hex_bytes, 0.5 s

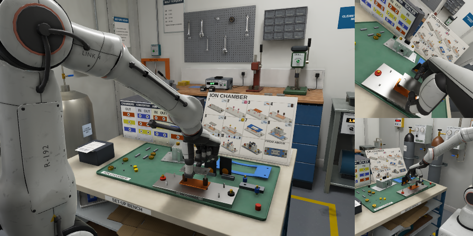R 52 417 781, 0 100 1, 43 -1 90, 27, tips 23 34 156, 23 100 158, 9 64 89, -14 61 80, -31 59 72. Base. Camera 491, -1 27 96, 100 3 0

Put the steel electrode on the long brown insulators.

8007FB82B800800800EAA800800800800800800800800800800800800800800800800800800
